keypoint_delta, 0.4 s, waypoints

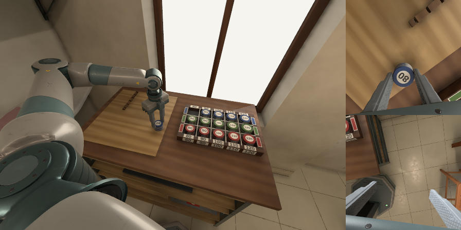R 517 296 68, 0 100 0, 82 0 -57, 128. L -81 531 495, 0 100 0, 69 0 72, 50. Base. Head 35 43. Camera 579, 0 69 72, 100 0 0

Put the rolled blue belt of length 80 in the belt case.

R500500500500500500500500500 L500459500493500493507500507 B500500500
